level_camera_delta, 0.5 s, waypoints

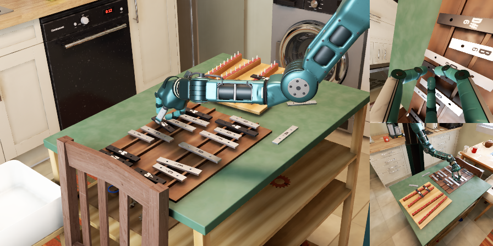R -104 749 1408, -38 82 43, 48 56 -67, 18, tips 0 -19 152, 14 8 151, -15 8 151. Base. Camera 802, -2 48 87, 100 5 0

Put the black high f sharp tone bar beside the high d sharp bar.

R500516501500500500504t500499501i503502501m497501501 B500500500
